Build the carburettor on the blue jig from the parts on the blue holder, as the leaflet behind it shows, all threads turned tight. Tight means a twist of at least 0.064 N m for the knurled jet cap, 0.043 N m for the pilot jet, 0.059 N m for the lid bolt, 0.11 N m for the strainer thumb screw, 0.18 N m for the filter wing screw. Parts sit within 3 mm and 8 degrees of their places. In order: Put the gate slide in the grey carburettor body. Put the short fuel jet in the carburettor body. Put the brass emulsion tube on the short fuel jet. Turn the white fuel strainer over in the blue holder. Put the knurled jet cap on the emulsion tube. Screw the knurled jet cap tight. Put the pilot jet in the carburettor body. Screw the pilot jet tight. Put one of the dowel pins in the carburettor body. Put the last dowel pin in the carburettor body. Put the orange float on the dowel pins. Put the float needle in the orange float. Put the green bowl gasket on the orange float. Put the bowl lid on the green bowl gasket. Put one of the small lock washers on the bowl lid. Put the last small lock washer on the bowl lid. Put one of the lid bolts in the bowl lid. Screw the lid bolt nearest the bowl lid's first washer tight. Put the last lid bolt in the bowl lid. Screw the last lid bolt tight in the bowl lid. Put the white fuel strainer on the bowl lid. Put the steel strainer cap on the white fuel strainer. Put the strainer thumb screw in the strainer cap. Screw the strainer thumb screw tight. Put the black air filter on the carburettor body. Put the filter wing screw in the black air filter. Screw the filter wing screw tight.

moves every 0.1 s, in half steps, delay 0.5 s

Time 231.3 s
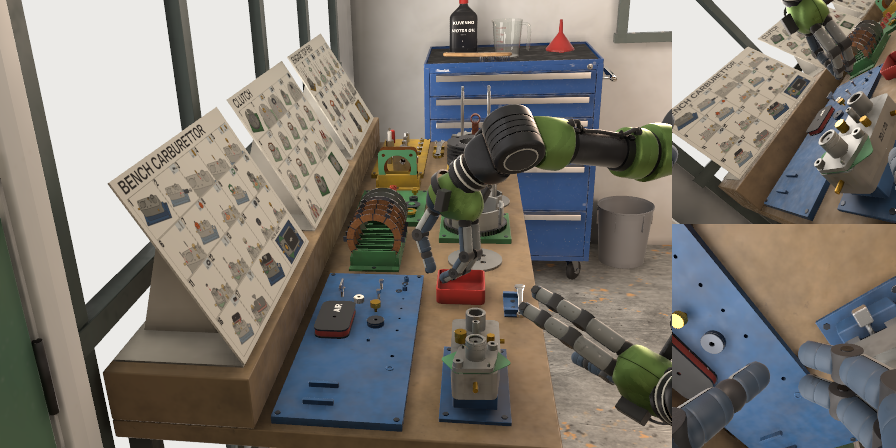C522 R535623511478598495574513434017t500482645i512517646m488516647e641581526 L560610435444494583551576540126t500575645i512426647m488426647e654579425

R465554623498512515500t500497502i500501501m500503502
R470548604499508511500
R477540578
R487524548
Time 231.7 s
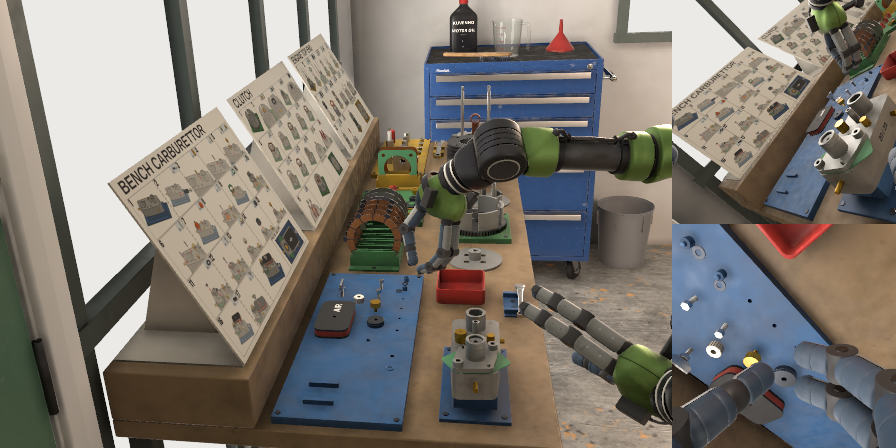C522 R529630531466594495566520427010t500487644i512514646m488513645e645581525 L560610435444494583551576540126t500575645i512426647m488426647e654579425

R494512523
hold
R501500502
hold
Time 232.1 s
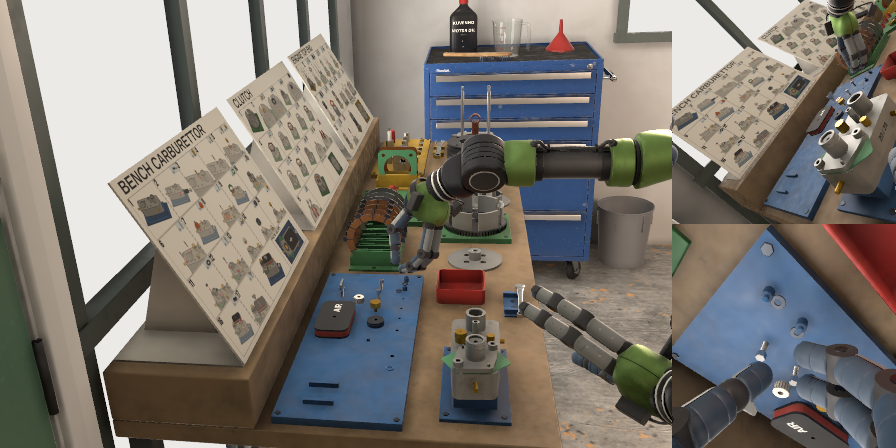C522 R523638549459591496560523423014t500484645i512515647m488515647e642581523 L560610435444494583551576540126t500575645i512426647m488426647e654579425

hold
R500512500
R502526499
R502528499
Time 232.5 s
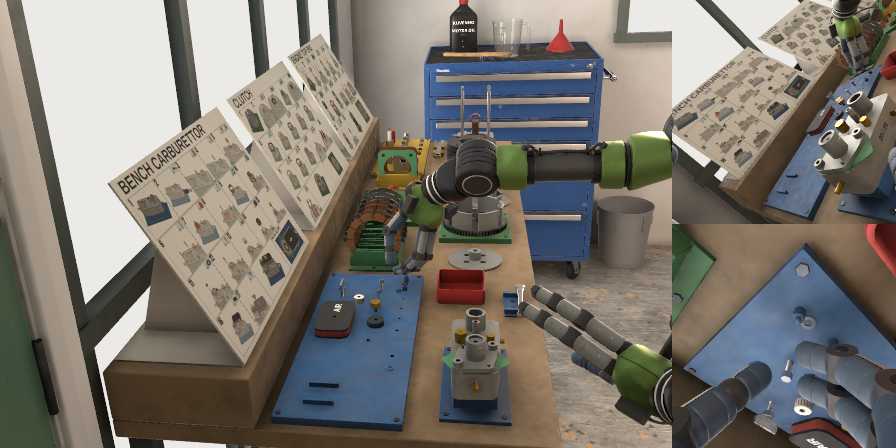C522 R522640554458591496559524423014t500484646i512515647m488515647e639581524 L560610435444494583551576540126t500575645i512426647m488426647e654579425

R502522499
R502512499
hold
hold
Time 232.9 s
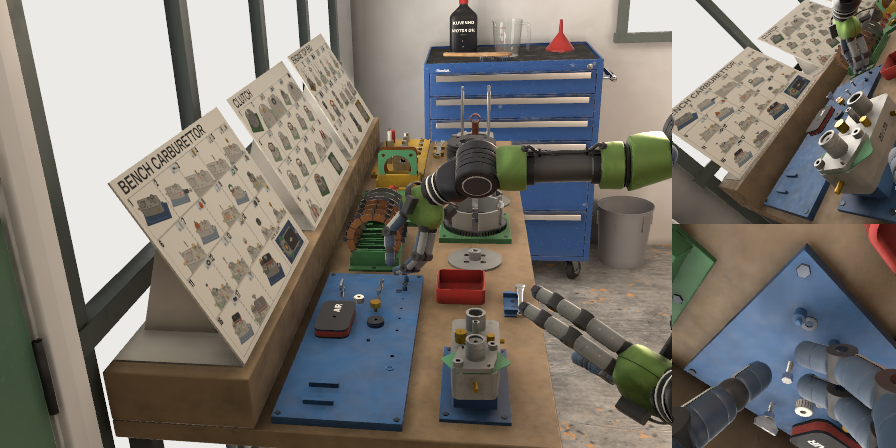C522 R521641554458591496559524423014t500484646i512515647m488515647e639581524 L560610435444494583551576540126t500575645i512426647m488426647e654579425

hold
hold
hold
hold
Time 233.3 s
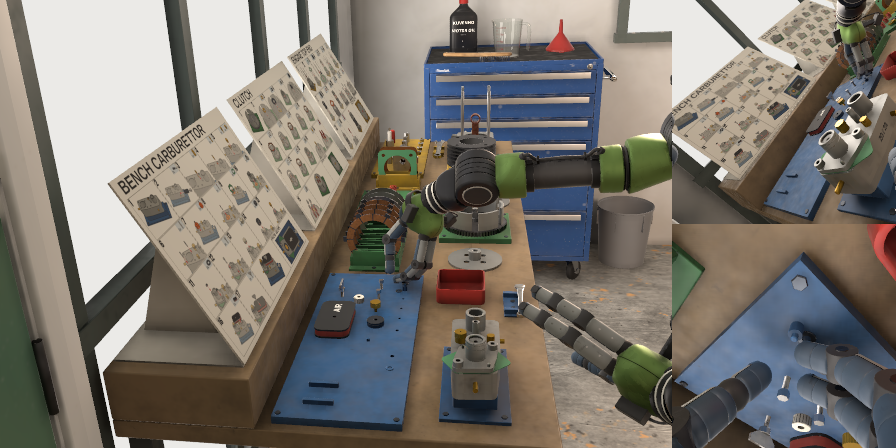C522 R521645554458591496559524423014t500484646i512515647m488515647e638581524 L560610435444494583551576540126t500575645i512426647m488426647e654579425

R502500499
hold
R502502499
R502502499
hold
R502504499
R506502492
R510502485
R514500477i500502501
R516500475i500503501
R518500474i500504501
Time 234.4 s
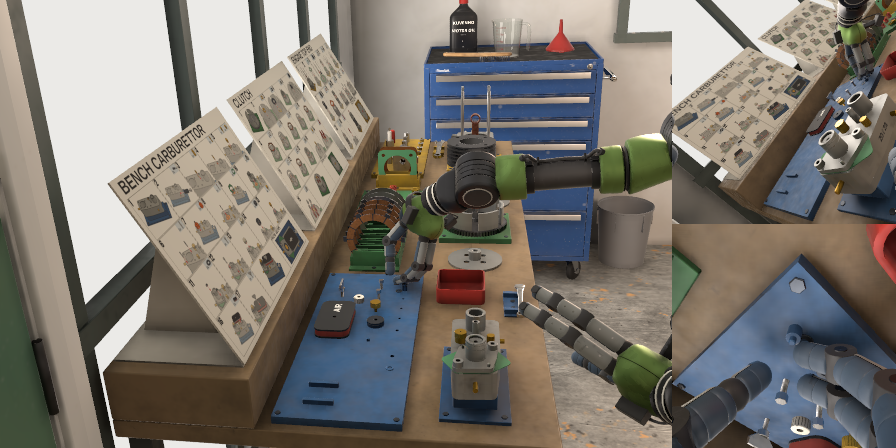C522 R521645553458591496559524423014t500484646i512514646m488515647e638581524 L560610435444494583551576540126t500575645i512426647m488426647e654579425

R518502474i500504501m500500499
R513502482i500505502
hold
Ri500506502
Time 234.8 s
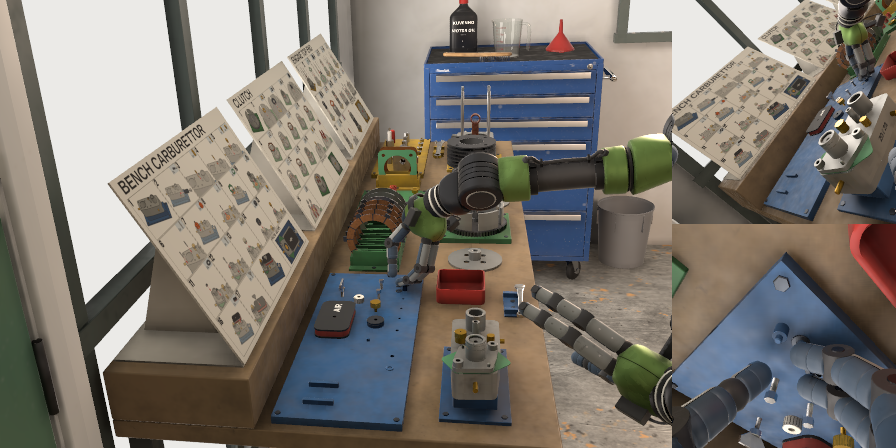C522 R523645551458591496559524423013t500484646i512513646m488515647e639581524 L560610435444494583551576540126t500575645i512426647m488426647e654579425

Ri500506502
Ri500507502
hold
R502502499
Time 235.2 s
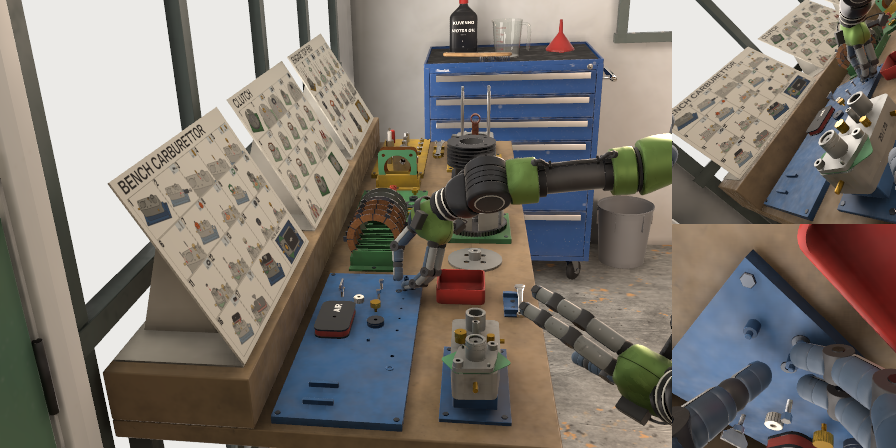C522 R525646548458591496559524423013t500484646i512513646m488515646e642581523 L560610435444494583551576540126t500575645i512426647m488426647e654579425

R502498499
R502494499i500507503
R502486499
R506474500501500496500i500506502
R510460499501500489500
R515446500503502480500i500498499
R518438497502502470500i500495498
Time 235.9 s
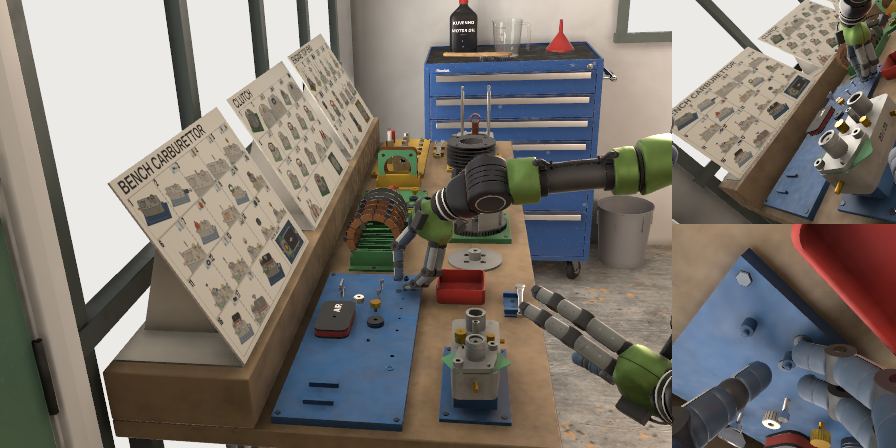C522 R525645547458591496559524423014t500484646i512514646m488515646e642581523 L560610435444494583551576540126t500575645i512426647m488426647e654579425

R520434496504500463500
R520434496503500460500
R522436496504500457500
R522436496502500458500i500499500
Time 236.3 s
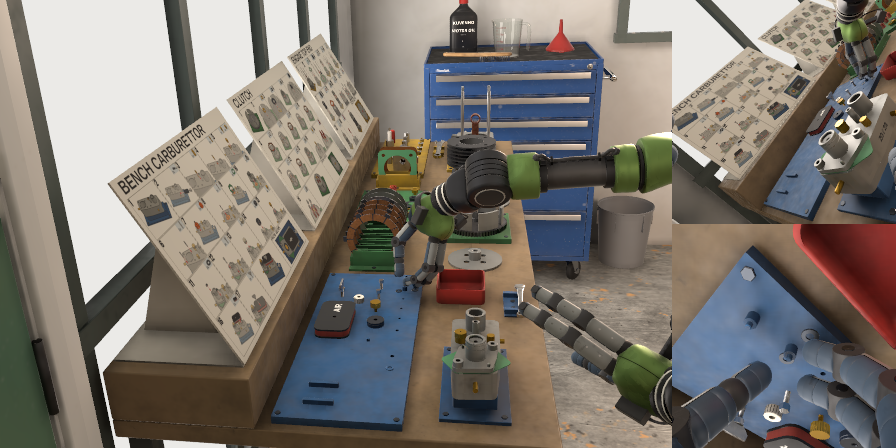C522 R526642547460592497559523423017t500484646i512520648m488515646e643581523 L560610435444494583551576540126t500575645i512426647m488426647e654579425

R524442495502500464500
R522450496500500473500
R518466497501500481500
hold
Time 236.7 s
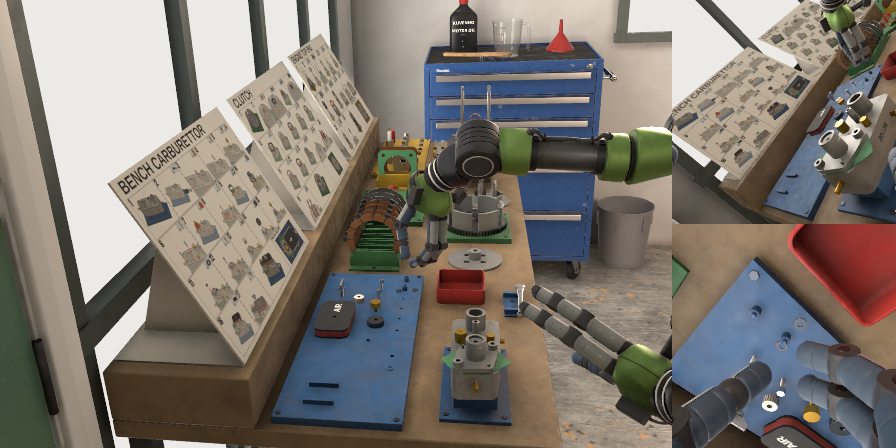C522 R529633547476597499562515423015t500484646i512516647m488515646e639581524 L560610435444494583551576540126t500575645i512426647m488426647e654579425

hold
R502496501
hold
hold
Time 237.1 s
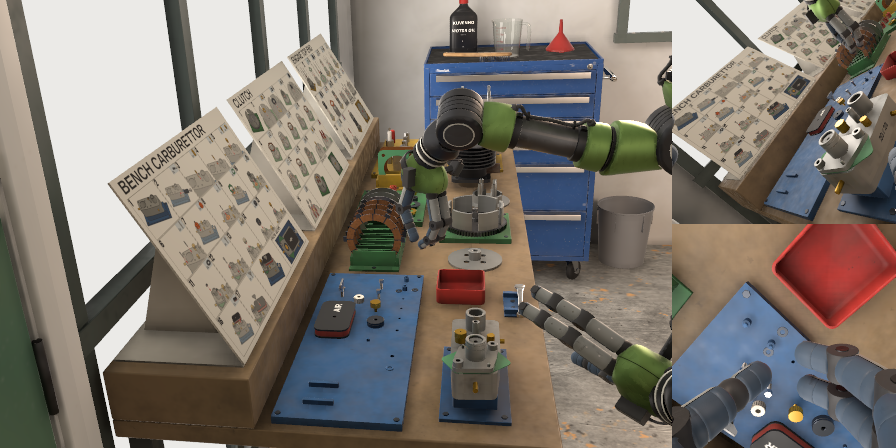C522 R532624547495600500564503423014t500484646i512515647m488515646e631581525 L560610435444494583551576540126t500575645i512426647m488426647e654579425

Rm500500501
Rt500493502i500507502m500507503
Rt500476505i500525505m500521504
Rt500461505i500535505m500541504
